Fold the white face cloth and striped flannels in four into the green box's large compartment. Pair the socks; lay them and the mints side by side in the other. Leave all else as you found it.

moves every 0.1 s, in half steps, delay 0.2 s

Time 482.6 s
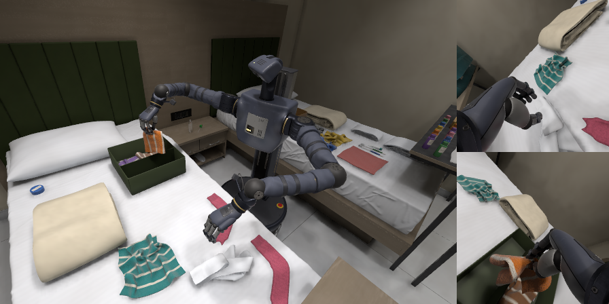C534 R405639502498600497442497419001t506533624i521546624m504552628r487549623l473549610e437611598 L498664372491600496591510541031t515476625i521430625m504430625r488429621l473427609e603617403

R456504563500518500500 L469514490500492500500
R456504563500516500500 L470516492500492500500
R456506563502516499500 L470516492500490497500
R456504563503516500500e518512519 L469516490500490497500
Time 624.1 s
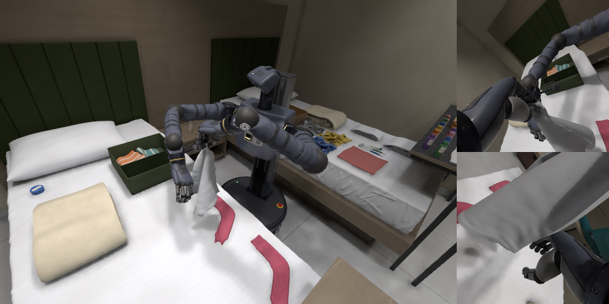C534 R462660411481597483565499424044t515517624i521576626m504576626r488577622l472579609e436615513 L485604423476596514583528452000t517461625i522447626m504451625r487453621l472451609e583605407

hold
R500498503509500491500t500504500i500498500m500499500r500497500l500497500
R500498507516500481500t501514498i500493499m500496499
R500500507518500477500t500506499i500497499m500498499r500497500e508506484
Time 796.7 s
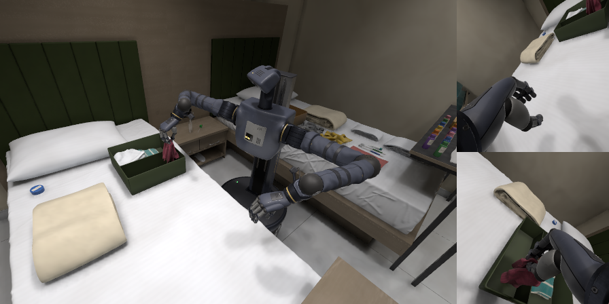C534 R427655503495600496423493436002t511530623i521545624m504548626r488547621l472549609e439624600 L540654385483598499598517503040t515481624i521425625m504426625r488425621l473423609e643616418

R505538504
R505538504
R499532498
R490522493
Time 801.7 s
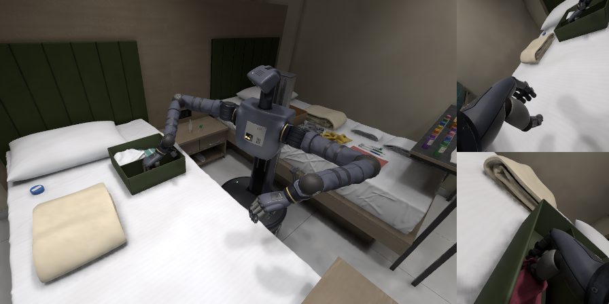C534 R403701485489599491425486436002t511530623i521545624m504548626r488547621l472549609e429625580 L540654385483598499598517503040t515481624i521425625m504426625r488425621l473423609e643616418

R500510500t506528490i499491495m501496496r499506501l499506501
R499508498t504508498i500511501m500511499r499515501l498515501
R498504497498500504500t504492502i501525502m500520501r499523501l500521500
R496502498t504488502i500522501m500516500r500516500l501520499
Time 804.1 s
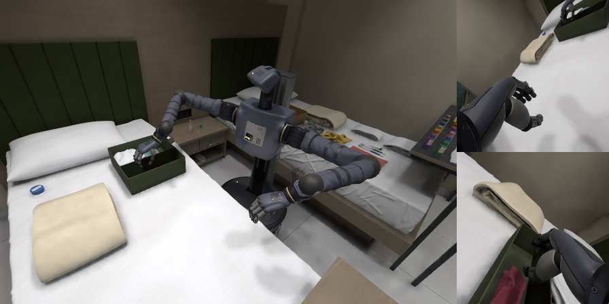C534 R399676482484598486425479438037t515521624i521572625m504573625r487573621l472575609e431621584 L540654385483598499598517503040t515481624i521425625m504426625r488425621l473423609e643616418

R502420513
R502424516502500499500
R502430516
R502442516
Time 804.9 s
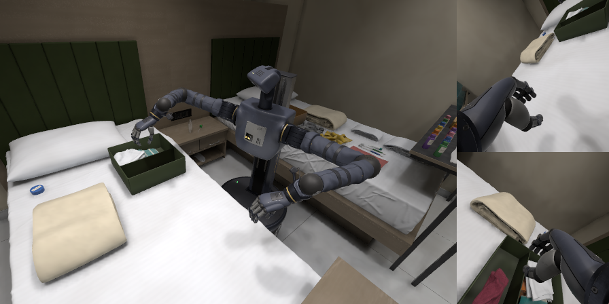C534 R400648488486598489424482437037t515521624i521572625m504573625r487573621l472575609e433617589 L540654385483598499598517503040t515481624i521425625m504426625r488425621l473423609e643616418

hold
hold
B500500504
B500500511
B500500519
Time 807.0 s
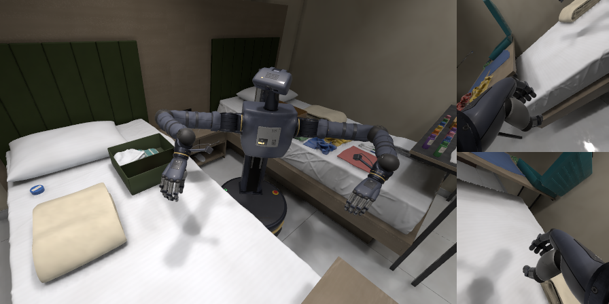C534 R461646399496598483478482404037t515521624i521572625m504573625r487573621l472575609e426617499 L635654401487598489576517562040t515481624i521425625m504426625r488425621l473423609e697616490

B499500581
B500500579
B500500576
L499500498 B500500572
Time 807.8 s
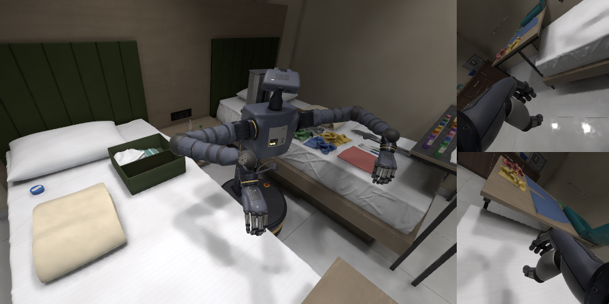C534 R533646367504598483524482405037t515521624i521572625m504573625r487573621l472575609e457617441 L687654448493598484540517590040t515481624i521425625m504426625r488425621l473423609e702616556

R497500500 B500500545
L499500498 B500500539
B500500531
R497500500 B500500524
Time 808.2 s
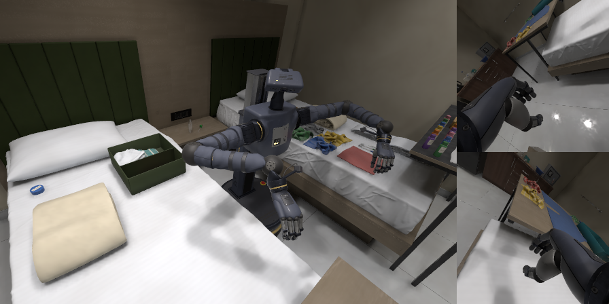C534 R562646364507598484540482410037t515521624i521572625m504573625r487573621l472575609e473617425 L700654471496598483523517596040t515481624i521425625m504426625r488425621l473423609e697616577

L499498498500502500500 B500500516
L498498497 B500500509
R498500501
hold
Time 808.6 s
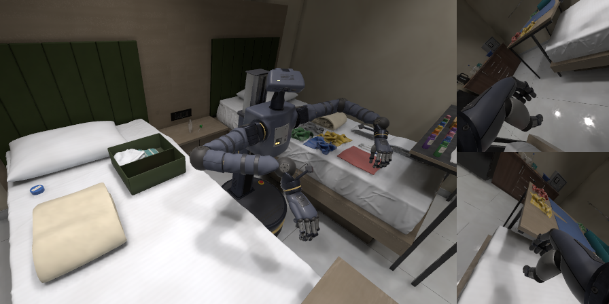C534 R573646365508598484546482413037t515521624i521572625m504573625r487573621l472575609e481617419 L704654480497598483518518597040t515481624i521425625m504426625r488425621l473423609e693616587

hold
hold
B498500500
B492500500
B484500500
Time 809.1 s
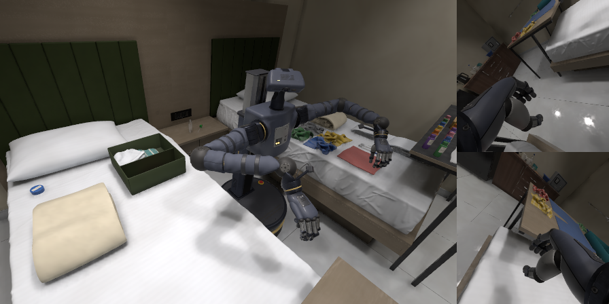C534 R573646365508598484546482413037t515521624i521572625m504573625r487573621l472575609e482617418 L704654480497598483518517597040t515481624i521425625m504426625r488425621l473423609e693616588

B475500500
B467500501
B460500501
B453500501
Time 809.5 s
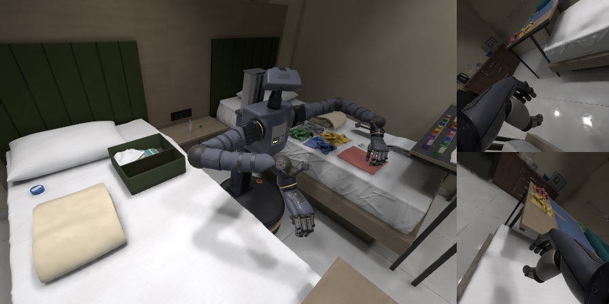C534 R569647370508598485546482413037t515521624i521572625m504573625r487573621l472575609e477617423 L700654484497598483518517597040t515481624i521425625m504426625r488425621l473423609e689616593

B446500500
B441500500
B437500500
B434500501
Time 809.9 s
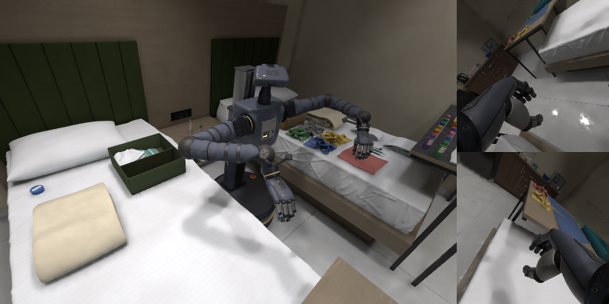C534 R556647385508598485547482413037t515521624i521572625m504573625r487573621l472575609e464617439 L687654500497598483517517597040t515481624i521425625m504426625r488425621l473423609e676616608

B431500501
B430500500
B429500500
B430500500
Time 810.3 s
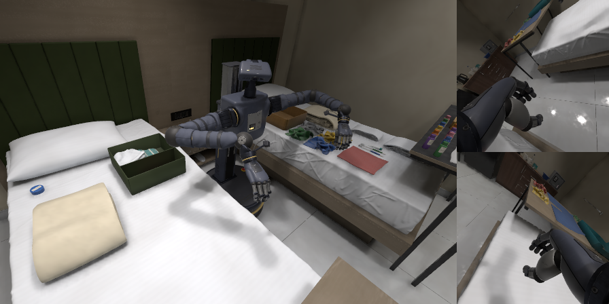C534 R538647407508598484547482413037t515521624i521572625m504573625r487573621l472575609e446617460 L668654522497598483517517597040t515481624i521425625m504426625r488425621l473423609e657616630

B432500500
B436500500
B440500500
B444500500
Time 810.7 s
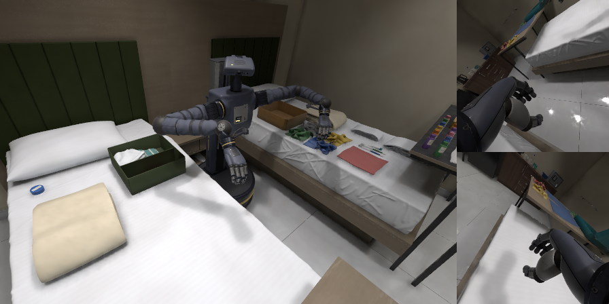C534 R518646430509598484547482413037t515521624i521572625m504573625r487573621l472575609e426617483 L648654545497598483517518597040t515481624i521425625m504426625r488425621l473423609e637616653

B450500500
B457500500
B464500500
B472500500
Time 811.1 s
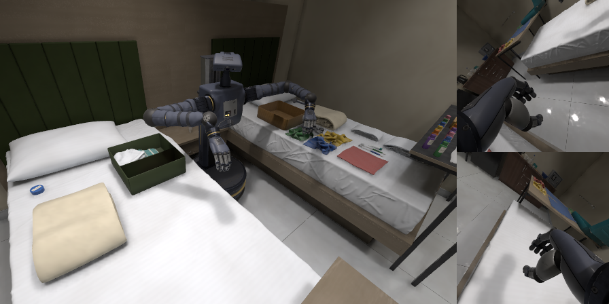C534 R502646449509598484547482413037t515521624i521572625m504573625r487573621l472575609e410617502 L632654564497598483517518597040t515481624i521425625m504426625r488425621l473423609e621616672

B480500500
B489500500
B496500497
B500500486
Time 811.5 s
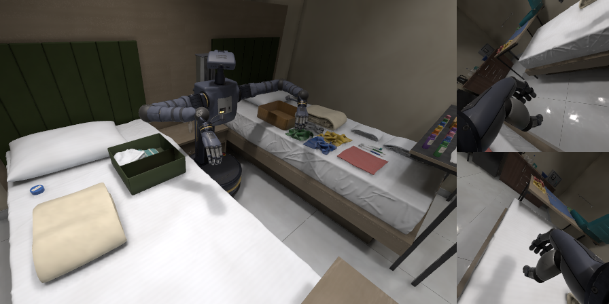C534 R493646459509598484547482413037t515521624i521572625m504573625r487573621l472575609e402617512 L624654574497598483517518597040t515481624i521425625m504426625r488425621l473423609e613616681

B500500469
R494500499 L498498497 B500500452
B500500440
L498500497 B501500435
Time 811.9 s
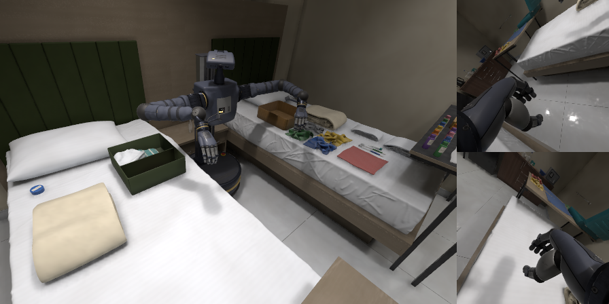C534 R486646459508598484543482411037t515521624i521572625m504573625r487573621l472575609e396617516 L621654569496598483521518596040t515481624i521425625m504426625r488425621l473423609e614616677

R500500500 B500500437
B500500445
B500500458
B500500475
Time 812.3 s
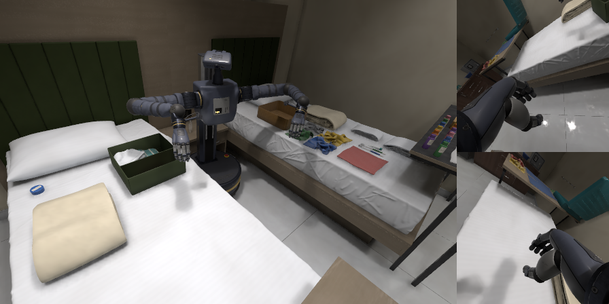C534 R454647461505598483526482405037t515521624i521572625m504573625r487573621l472575609e377618534 L607654543493598484539517590040t515481624i521425625m504426625r488425621l473423609e621616651

R504500499 L502500503
R506500501 L503500505
hold
R500500500
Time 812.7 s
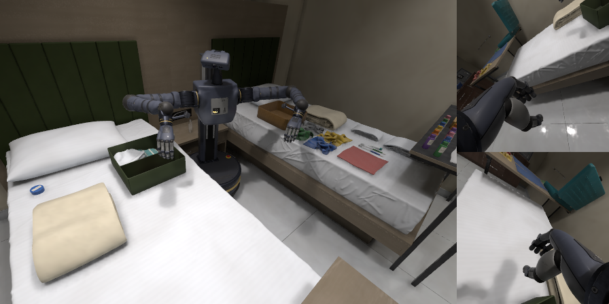C534 R440647464503598483517482403037t515521624i521572625m504573625r487573621l472575609e369618544 L599654533492599485547517587040t515481624i521425625m504426625r488425621l473423609e623616639

hold
hold
hold
R468500510500508500500t500493500i500507500m500507500r500507500l500506500
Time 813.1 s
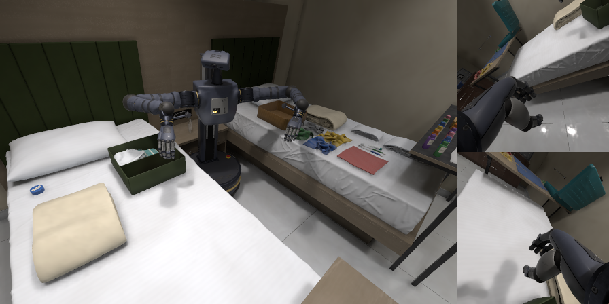C534 R440647464503598483518482403037t515521624i521572625m504573625r487573621l472575609e370617543 L600654533492598485546517587040t515481624i521425625m504426625r488425621l473423609e623616640

R433500520500518500500t500485500i500515500m500515500r500515500l500515500
R418498523497522500500t500477500i500522500m500521500r500518501l500518498
R421498524498522501500t500476499i500524499m500525500r500521500l500518495
R421500524500520500500t500480498m500520500r500521500l500513495
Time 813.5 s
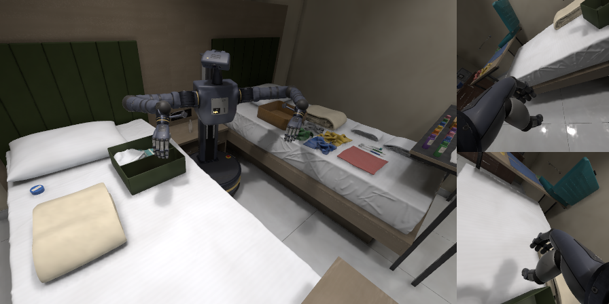C534 R431647467502598482509482402057t515511625i521583626m504583625r487583622l472587610e367620547 L600654534492598485546517587040t515481624i521425625m504426625r488425621l473423609e623616640

R421498524500520500500l500510495
R421500524498522501500t500495499i500505499
R423500523498522501500
R423500523500520500500
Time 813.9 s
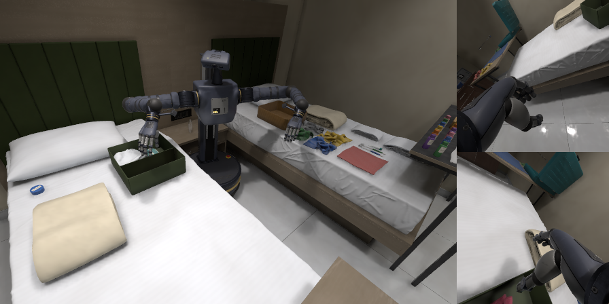C534 R416646471500598481496481402096t515489623i521603625m504606625r487605622l472601604e361627558 L600654534492598485546517587040t515481624i521425625m504426625r488425621l473423609e623616640

R423498523500520500500e490530541
R421500524500522503500e494532536
R421500524498522501500
R421500524500520500500
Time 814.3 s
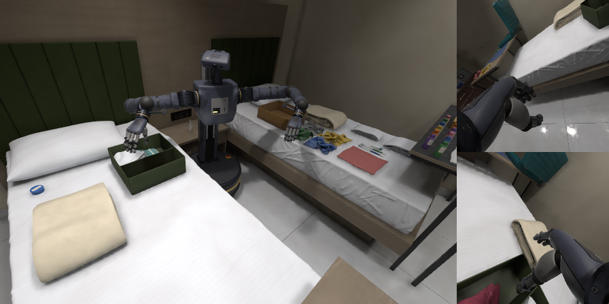C534 R397646477496598480478480404096t515488623i521606624m504607625r487607622l472603603e358633568 L600654534492598484546517587040t515481624i521425625m504426625r488425621l473423609e623616640

R422500521500520500500
R421504519500520503500
R418506516500520503500e499522530
R417508514498520501500
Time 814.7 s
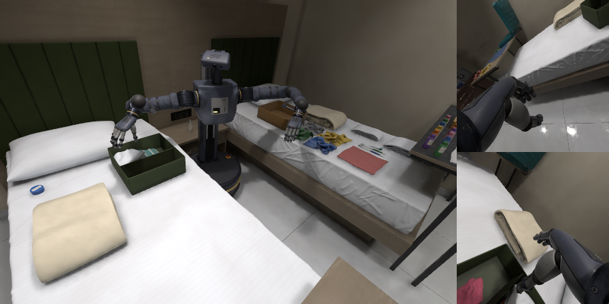C534 R379646482493598480464479409096t515488623i521606624m504607625r487607622l472603603e357639576 L600654534492598484546517587040t515481624i521425625m504426625r488425621l473423609e623616640

R420508515498520501500
R420506515498520501500
R419506513498520501500
R419508513500518503500e502514516
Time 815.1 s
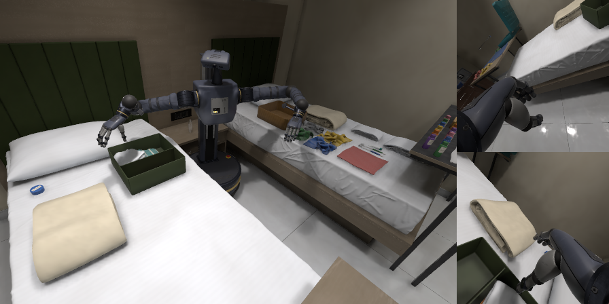C534 R361648485489598481451478416096t515488623i521606624m504607625r487607622l472603603e356643583 L600654534492598485546517587040t515481624i521425625m504426625r488425621l473423609e623616640

R417508514498518501500
R417506514498520501500
R418508516498520501500
R420508515498520501500
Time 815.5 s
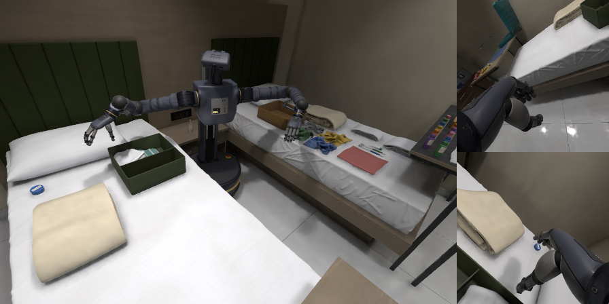C534 R346649488486597482441477423096t515488623i521606624m504607625r487607622l472603603e357645587 L600654534492598485546517587040t515481624i521425625m504426625r488425621l473423609e623616640

R422508511500518503500e501504502
R434508500500512503500e500500490
R447510491498508501500e499496488
R454510486498506501500e500496486
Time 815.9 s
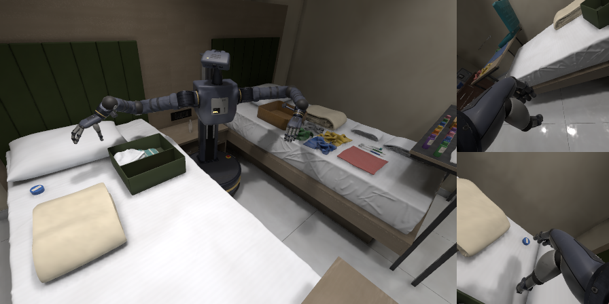C534 R326651491483597484430476433096t515488623i521606624m504607625r487607622l472603603e357645588 L600654534492598484546517587040t515481624i521425625m504426625r488425621l473423609e623616640

R454510486500504500500
R454512483501504502500
R457512484500504503500
R473506492498504501500
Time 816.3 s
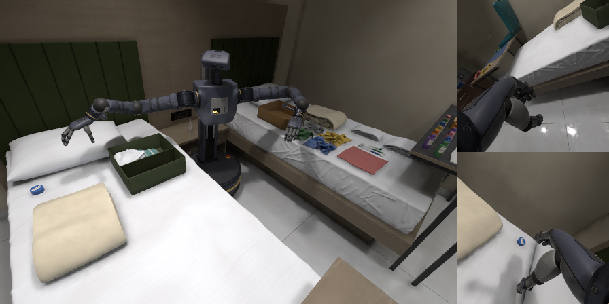C534 R315654488483597484427476436096t515488623i521606624m504607625r487607622l472603603e357644585 L600654534492598484546517587040t515481624i521425625m504426625r488425621l473423609e623616640

hold
hold
hold
hold
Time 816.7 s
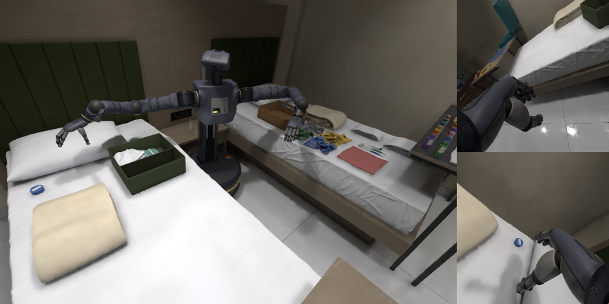C534 R310655486482597484426476437096t515488623i521606624m504607625r487607622l472603603e356642583 L600654534492598484546517587040t515481624i521425625m504426625r488425621l473423609e623616640

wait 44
Rt516510503i501506497m500503500
Rt548539497i503519490m500512497r499507497l499503498
Rt559569479i504528482m500528492r498516493l496505497
Rt538588459i505530477m500535484r496530483l492513491
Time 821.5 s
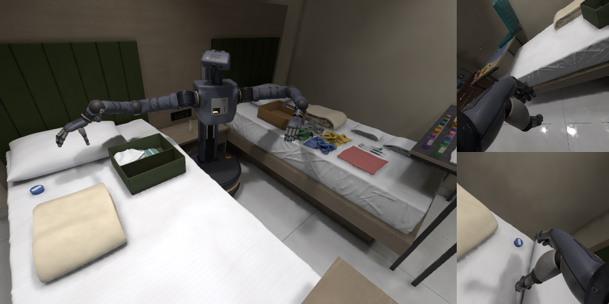C534 R311655486481597484426475437096t519489624i521607624m504607625r487607622l472603603e356643583 L600654534492598485546517587040t515481624i521425625m504426625r488425621l473423609e623616640

Rt496582454m500528484r496530479l489519483
Rt479553467m500516488l492513488
Rt481522487m500510491r499509491l495507492
Rt490506499i500501498l498503496
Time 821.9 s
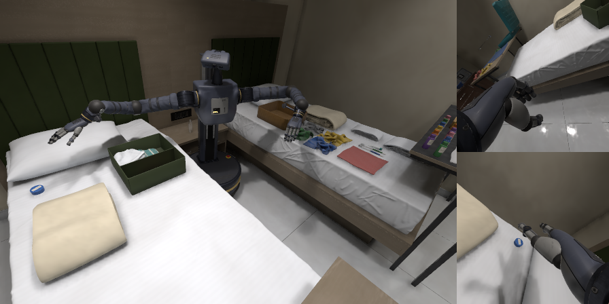C534 R311655486481597484426475437038t572591580i527642599m504646609r483640603l463617592e356643583 L600654534492598485546517587040t515481624i521425625m504426625r488425621l473423609e623616640

R498502497
R486518488
R474536477500502500500
R468544471
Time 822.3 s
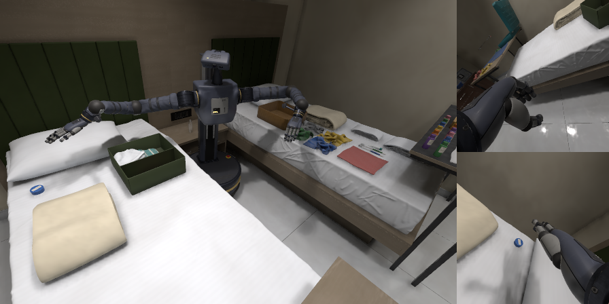C534 R310655486481597484426475437030t557603575i527643597m504653602r483645597l461620589e356642583 L600654534492598484546517587040t515481624i521425625m504426625r488425621l473423609e623616640

R468542469498502501500
R469542470
R469542470500502503500
R469542470500502503500
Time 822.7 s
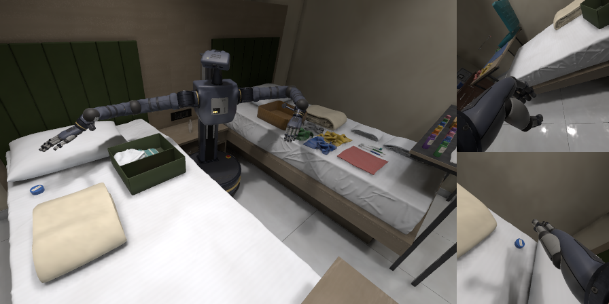C534 R303665479481597484425475438030t556603575i527644596m504653602r483645597l461620589e357640578 L600654534492598484546517587040t515481624i521425625m504426625r488425621l473423609e623616640

R469542470498502501500
R473534475
R477524482498502501500
R480520485
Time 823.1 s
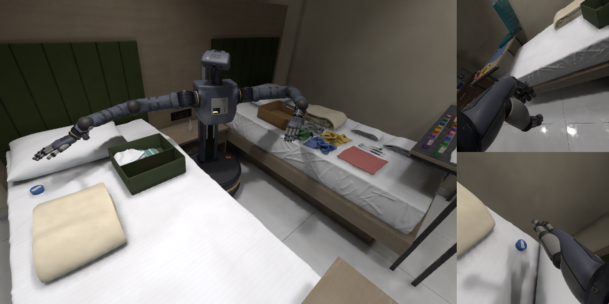C534 R297673474480597484425475439030t556603575i527644596m504653602r483645597l461620589e357636570 L600654534492598484546517587040t515481624i521425625m504426625r488425621l473423609e623616640

R480520482498500501500
R480520482
R481520484
R480520485
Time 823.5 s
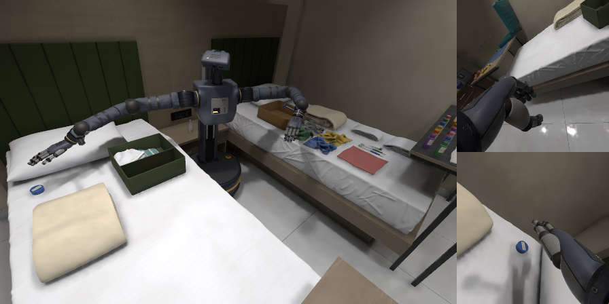C534 R292678470480597484424474440030t556604575i527644596m504653602r483645597l461620589e359632563 L600654534492598484546517587040t515481624i521425625m504426625r488425621l473423609e623616640

R481518484
R486508488
R495500493498500501500
R500500500
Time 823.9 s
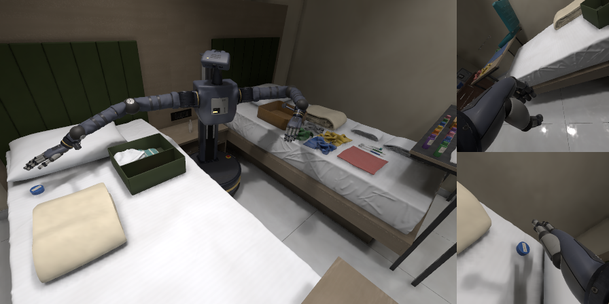C534 R288683467480597484425474440030t556604575i527644596m504653602r483645597l461620589e364627552 L600654534492598484546517587040t515481624i521425625m504426625r488425621l473423609e623616640

hold
hold
hold
R500508500e500512503 L500508500e500508500
R500522500e500526503 L500522500e500524500
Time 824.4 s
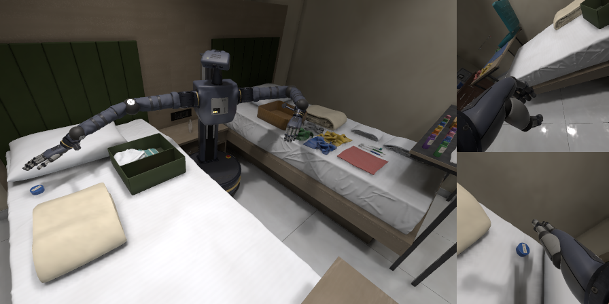C534 R288683466479596483425473440030t556604575i527644596m504653602r483645597l461620589e365626550 L600654534492598485546517587040t515481624i521425625m504426625r488425621l473423609e623616640

R500538500e498540501 L500538500e500540500
R500548500e502546499 L500548500e500546500
R498558501e504548495 L500558500e501550502
R500552500e502546496 L500552500e500548500
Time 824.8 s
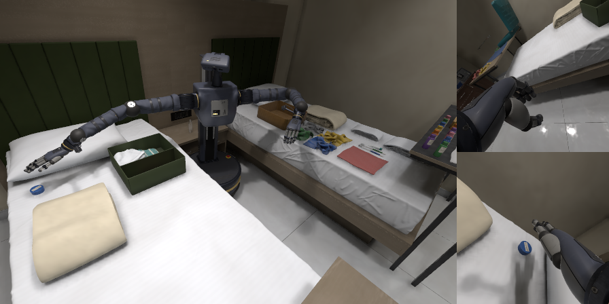C534 R288686466479596483425473440030t556604575i527644596m504653602r483645597l461620589e365631550 L600657533492598485546517587040t515481624i521425625m504426625r488425621l473423609e623620639

R502546499e502544499 L500548500e500546500
R500542500e500544500 L501542502e500544500
R500544500e500544500 L501544502e500544500
R500540500e498544501 L500540500e500542500
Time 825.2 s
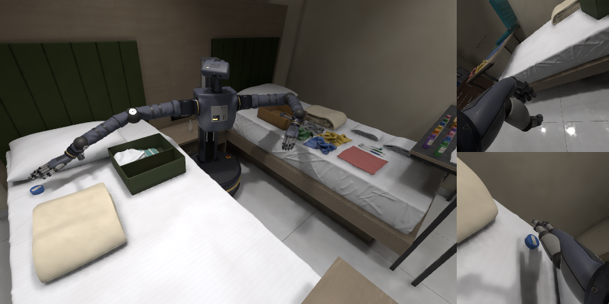C534 R288699466479596483425473440030t556604575i527644596m504653602r483645597l461620589e365642550 L600670533492598484546517587040t515481624i521425625m504426625r488425621l473423609e623631640

R500528500e497540507 L500528500e500538500
R500512500e496524505 L500512500e500522500
hold
hold
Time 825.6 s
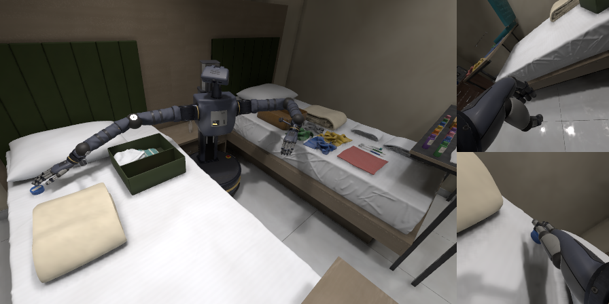C534 R288708466479596483425473440030t556604575i527644596m504653602r483645597l461620589e365651550 L600679534492598485546517587040t515481624i521425625m504426625r488425621l473423609e623640640

hold
hold
R498506501502500499500
R500512500505502497500
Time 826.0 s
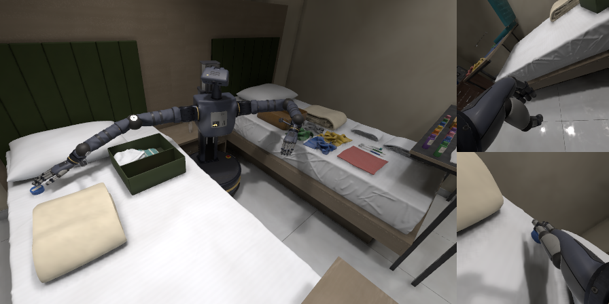C534 R288708466479596483425473440030t556604575i527644596m504653602r483645597l461620589e365652550 L600679533492598484546517587040t515481624i521425625m504426625r488425621l473423609e623641640

R500514500504502495500
R502514499504500495500
R500512500
R502508499502500499500
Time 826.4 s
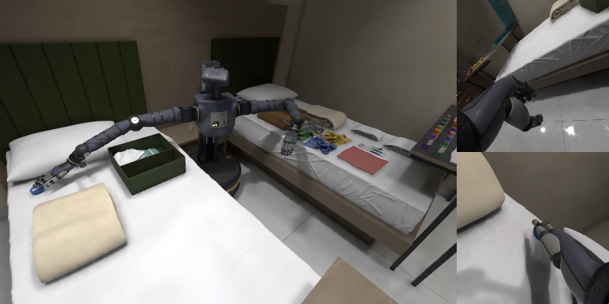C534 R288710466481597485424476440030t556604575i527644596m504653602r483645597l461620589e367652547 L600679533492598485546517587040t515481624i521425625m504426625r488425621l473423609e623641640

R501506502502500499500
R501506502
R500506500
R500504500502500499500
